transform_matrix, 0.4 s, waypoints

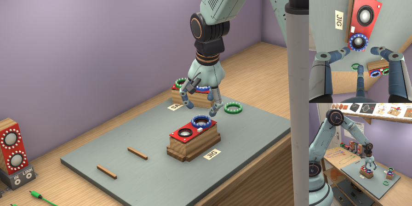R 455 -174 987, 19 -10 -98, 94 -27 21, 58, tips 0 -37 146, 32 18 146, -32 19 146. Base. Camera -293 697 1628, 65 -59 -48, -71 -70 -8
matrix: 0.285 0.940 0.186 0.455 0.957 -0.271 -0.100 -0.174 -0.043 0.207 -0.977 0.987; gripper: 0.058; thumb: 0.000 -0.037 0.146; index: 0.032 0.018 0.146; middle: -0.032 0.019 0.146
base: 0.000 0.000 0.000

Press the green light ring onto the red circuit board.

matrix: 0.114 0.975 0.190 0.483 0.990 -0.096 -0.103 -0.323 -0.082 0.200 -0.976 0.946; gripper: 0.060; thumb: 0.000 -0.038 0.147; index: 0.033 0.019 0.147; middle: -0.033 0.019 0.147
